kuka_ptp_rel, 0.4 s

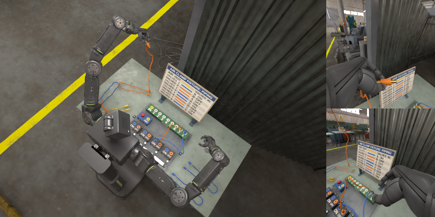R joints 37 113 -24 95 150 -75 -8, 372 -423 435, -15 56 -82, 97 26 0, 14, tips 12 21 104, 13 58 105, 6 36 63, -9 34 55, -18 33 50. L joints 144 26 -127 36 163 -81 20, 565 177 679, -11 -69 -71, -99 16 0, 1, tips 7 -30 104, 13 -49 106, 5 -38 52, -9 -36 47, -19 -35 42. Torso joints 812. Base. Camera -123 -365 1652, 38 19 -90, 62 -78 10

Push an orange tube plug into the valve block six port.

R: PTP_REL {A1 0.17, A2 -0.35, A3 -0.57, A4 -1.02, A5 0.05, A6 -0.60, A7 -0.76}
R: GRIP(13.5)
L: PTP_REL {A1 0.17, A2 -0.58, A3 -0.01, A4 0.30, A5 -0.06, A6 0.42, A7 0.50}
L: GRIP(0.5)
SET_base({forward 0.0, left 0.7, turn_left 0.02})
